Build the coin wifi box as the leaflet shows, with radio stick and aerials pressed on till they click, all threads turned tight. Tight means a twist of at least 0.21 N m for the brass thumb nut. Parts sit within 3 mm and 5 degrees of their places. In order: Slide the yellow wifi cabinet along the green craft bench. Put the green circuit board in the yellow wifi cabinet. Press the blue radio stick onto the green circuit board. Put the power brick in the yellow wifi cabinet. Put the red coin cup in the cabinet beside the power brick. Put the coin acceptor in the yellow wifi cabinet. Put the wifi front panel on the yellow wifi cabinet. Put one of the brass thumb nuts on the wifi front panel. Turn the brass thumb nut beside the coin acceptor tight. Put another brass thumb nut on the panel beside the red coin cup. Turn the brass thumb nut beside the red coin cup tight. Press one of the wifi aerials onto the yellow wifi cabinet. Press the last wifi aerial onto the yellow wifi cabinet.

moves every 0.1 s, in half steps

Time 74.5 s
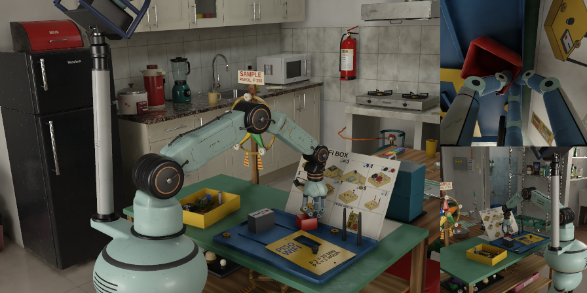C515 R582692682500600500598500522000t500491646i506504645m495504646e521583640

Rt500516491i482489487
Rm517489486
Rm517489487
Rm518489486
hold
R500490500
R500470500
R498448500500498500500
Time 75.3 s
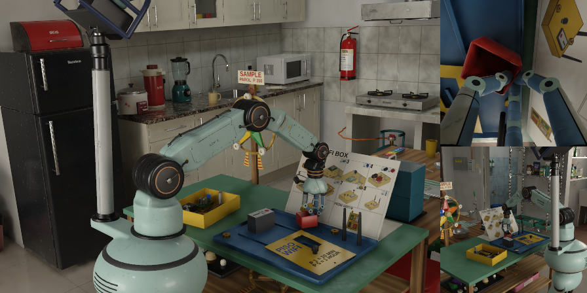C515 R582687682500600500598500522000t500491646i506504645m495504646e520581640

R492430502500494500500
R479418507500492500500
R464412513500490500500
R445416518499486502500
R429430521499484502500
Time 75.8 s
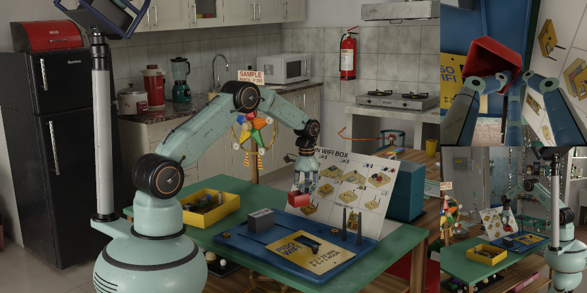C515 R572666685500600500595500531000t500491646i506504645m495504646e512565638

R418444526499486502500
R411458530499486502500
R403468532499484502500
R403476532500484502500
R403484532500484502500
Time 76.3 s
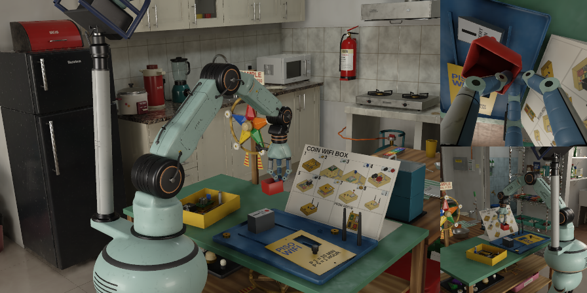C515 R547656694499600500589501545000t500491646i506504645m495504646e497551639

R401490532500482502500
R401494532499482502500
R401498532499482502500
R401502532500484502500
R399506533500484502500
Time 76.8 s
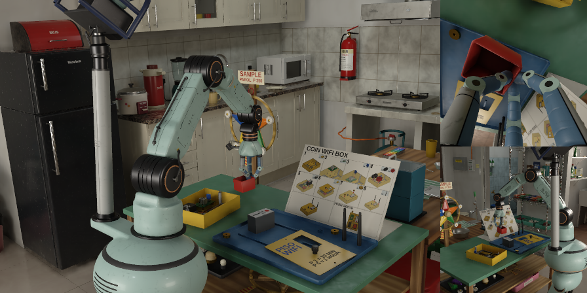C515 R520655702499600499581501559000t500491646i506504645m495504646e484544642

R401510532500482502500
R402516530499482502500
R405524531500484502500
R405532531500484502500
R412544528500486502500
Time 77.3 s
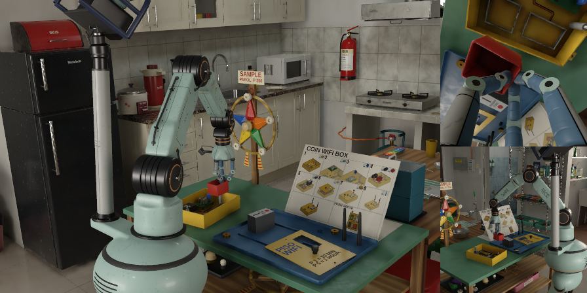C515 R493662711498600498570502571000t500491646i506504645m495504646e474544647

R418558526500486502500
R431566523500486502500
R450570516500488502500
R467568510500490502500
R483560506500494502500
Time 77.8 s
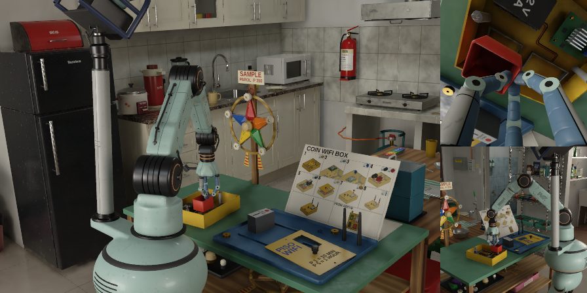C515 R479680715497600498562503578000t500491646i506504645m495504646e469553658

R492546502500496502500
R496534501502496501500
R498520500
hold
hold
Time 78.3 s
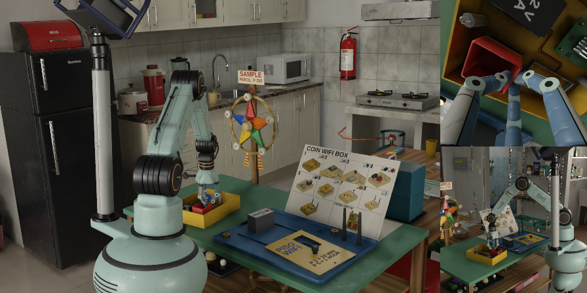C515 R478686716497600499561503579000t500491646i506504645m495504646e469557662

hold
R502502500498500500500
R502506501495498503500
R502510501495498503500
R500512500
R500510500498500500500
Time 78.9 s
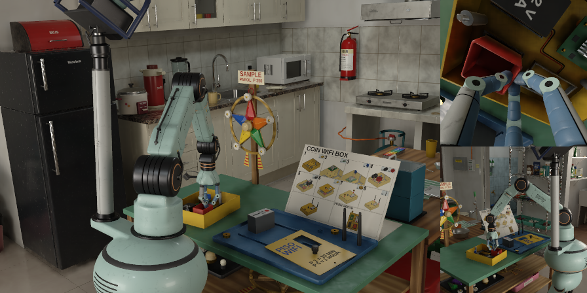C515 R478688716495600496560506580000t500491646i506504645m495504646e470559663

R500508500
R500508500
R500510500
R500510500
R500508500
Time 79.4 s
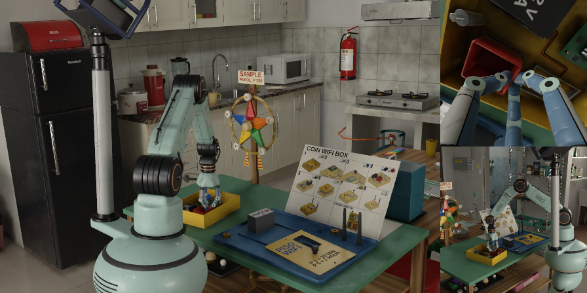C515 R478691716495600495560507580000t500491646i506504645m495504646e470561664

R500506500
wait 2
Rt500514493i485490490m515490489
Rt500506497i493496496m507496496
Rt500499500i501500500m499500500
Rt500497500i502501500m498501500
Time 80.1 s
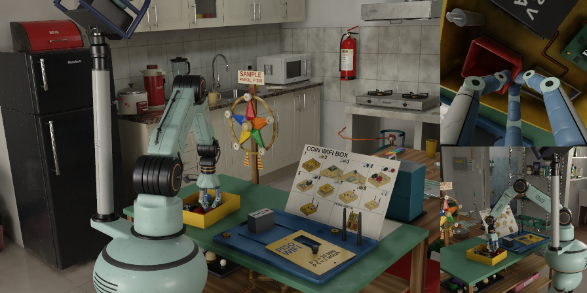C515 R478691716495600495560507580002t500489647i507505646m494505646e471562665

R500502500t500496500i504502500m496502500
Rt500494499i506503500m493503500
Rt500494499
Rt500497500i505502501m495502500
hold
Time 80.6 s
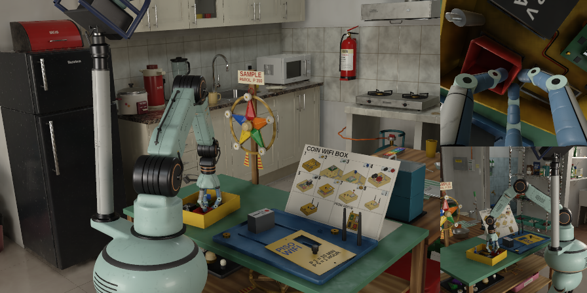C515 R478692716495600495560507580017t500482646i513508646m487508646e471562665

hold
R500478500t500491500i510505500m490505500
R503456497500498500500t500479500i520511500m480511500
R521448485502484500500t500469500i528516500m472516500
R543454473502468500500
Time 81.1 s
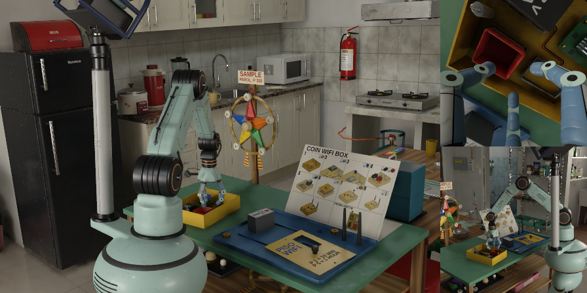C515 R481683714496600496553506585065t500458647i535520647m466520647e471557661

R563466462502456501500m486508500
R573480455504448501500
R575490453504444499500
R572492456504444499500
R572492456502444500500
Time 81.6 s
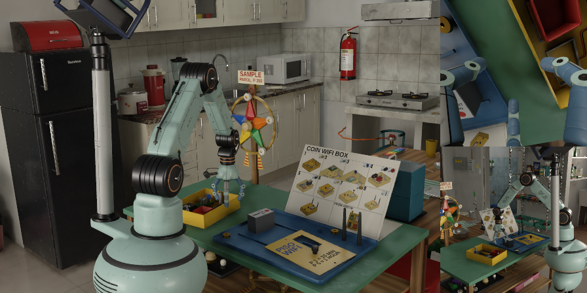C515 R501678702496600498506502600084t500450647i543525646m456525647e479550652

R570492456501444498500
R572492456503444497500
R572492456503444497500
R570492456501448498500
R564492460500454498500
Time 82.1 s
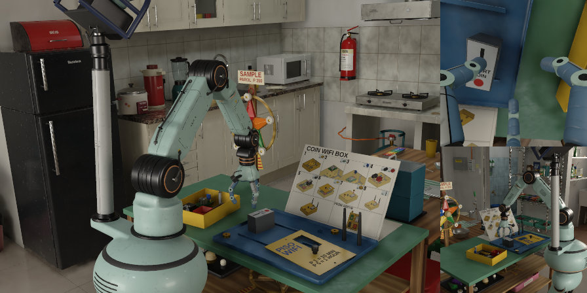C515 R520676690499600500458500591084t500450647i543525646m456525647e488548644

R555494466500464498500
R545496473502472500500
R530502480502482500500
R516506490500492498500
R505506497
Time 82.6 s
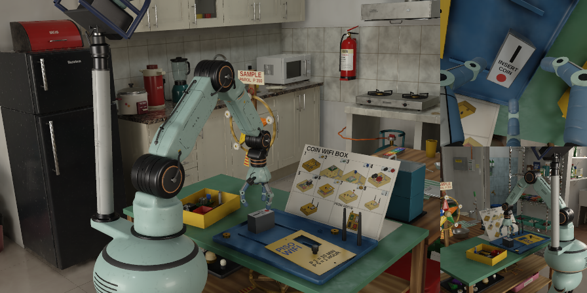C515 R529676684499600500441500581084t500450647i543525646m456525647e492548640

hold
R500500500500500500500
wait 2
R498510500
R498522499
R498532499500498498500
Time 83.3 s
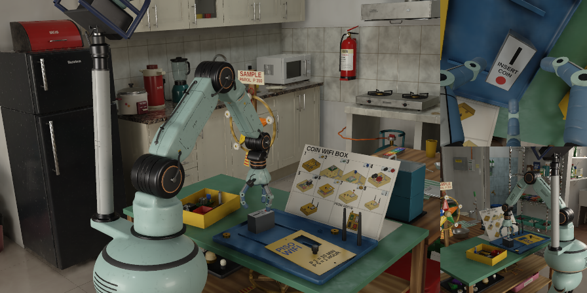C515 R528679684500600500441500581084t500450647i543525646m456525647e493549641

R498536499
R498534500
R500526500
R500520500
R500512500
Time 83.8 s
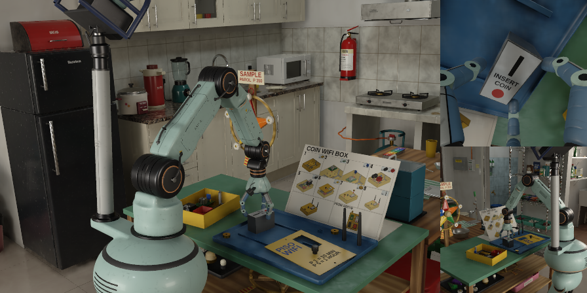C515 R528686684500600500441501581084t500450647i543525646m456525647e495554645

R500506500
hold
hold
Rt500505500i495498500m504498500
hold
Rt500505500i496498500m504498500
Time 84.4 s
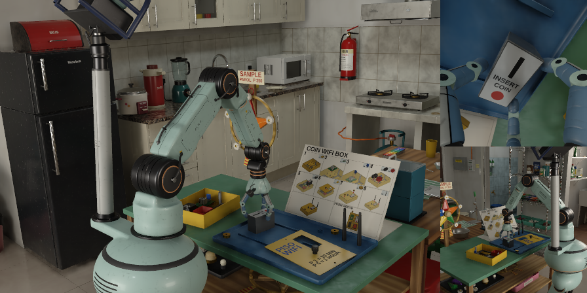C515 R528687684500600500441500581078t500453647i540524646m459524647e496554645

Rt500505500i496497500m504498500
Rt500505500i496497500m504497500
Rt500505500i496497500m504497500
Rt500502500i500500501m504497500
Rt500500499i501500500m504497500
Rm504497500
Rt500501500i499499500m500499500
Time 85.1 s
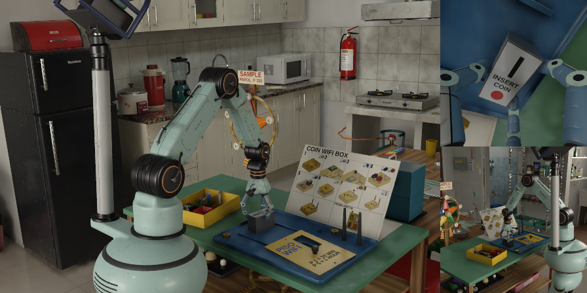C515 R528687684500600500441500581069t500457646i537522647m465521647e496554645

Rt500507499i493496498m506496498
Rt500513498i486492497m512493497
Rt500516496i483490495m516490495
Ri488490496m513490496
Rt500518496i491489497m510488496
Rt500517496i494488498m507488497
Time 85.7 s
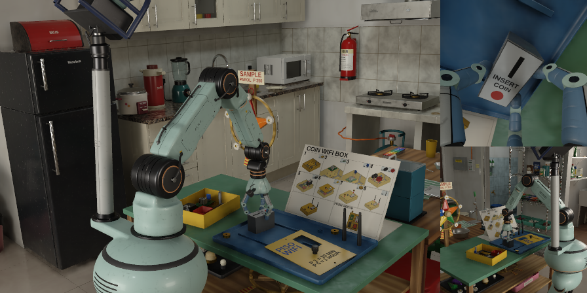C515 R528687684500600500441501581056t500459646i527520645m473520645e496554645

Rm507487497
R500498500500502500500
R500480500500506500500i495487497m506486497
R498460500500512500500
R496442501500526500500
R495432505500542500500i496487497m504486497
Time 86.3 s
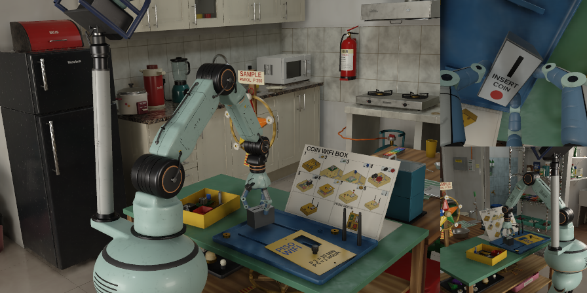C515 R528680684500600500450500586056t500458647i528519645m473519645e493550642

R493426512500552500500
R488428517500556500500
R483432523500560500500t500518496i489492496m511491496
R478440528500562500500
R472450536500562500500
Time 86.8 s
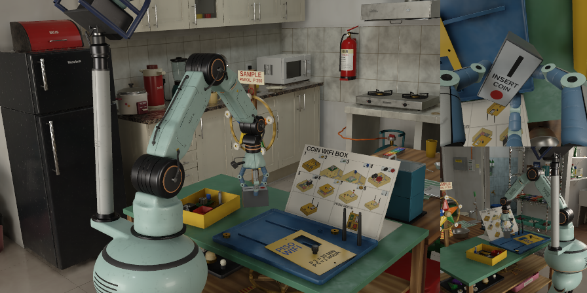C515 R524662689500600500501500600054t500458647i525519645m474519645e485542637

R468458539500560500500i493490497m509489496
R465466543500560502500i493490497m508490496
R463474544500560502500
R462484546500560500500
R462490548500560500500
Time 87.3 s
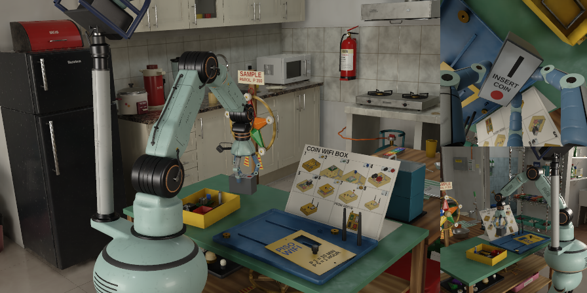C515 R515654701500600499555500584053t500459647i524519645m476519645e480541640

R462494548500560500500
R462498546500562502500
R461504544500562502500
R462508546502560500500
R460516549500560500500
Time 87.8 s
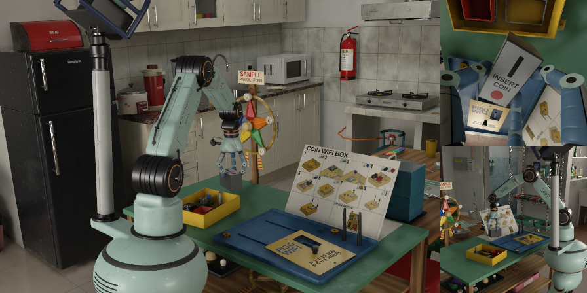C515 R504654714500600500591500541053t500459647i524519645m476519645e476545647

R464520546500560500500
R465530543500560500500
R466538539500560500500
R471548534502562501500
R477556530502560501500
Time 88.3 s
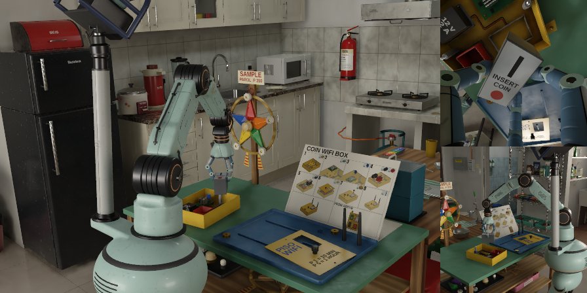C515 R495664725499600500599501485053t500459647i524519645m476519645e474553657

R485560522500554500500
R489560513500548500500
R492550508502540500500
R495542503500532500500
R498532500500524500500m506489497
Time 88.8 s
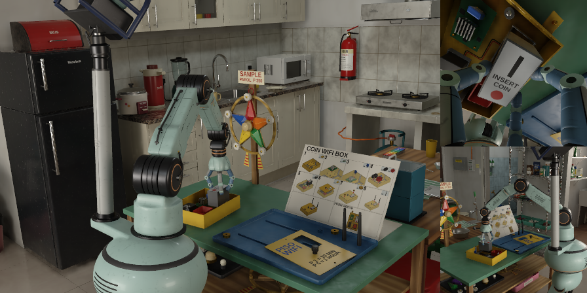C515 R492678729499600500584501446053t500459647i524519645m476519645e474562664

R500522500500516500500
R500510500m507490497
hold
hold
R502500500502500500500
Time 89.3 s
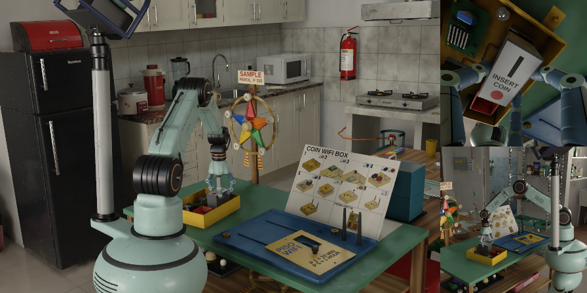C515 R492682729499600500580500440053t500459647i524519645m476519645e474564665

R502504500
R502508500504500501500
R502508500
R502506500
R500508500
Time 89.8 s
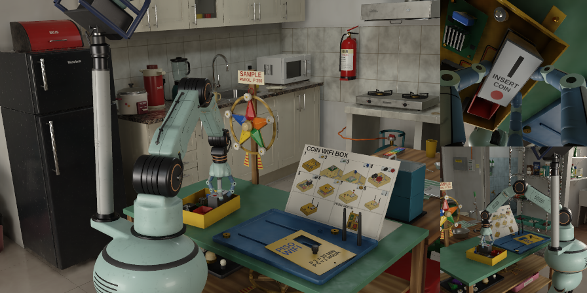C515 R492684729499600502580502440053t500459647i524519645m476519645e475564665

R498508500
R500508500
R500508500
R500508500
R500506500
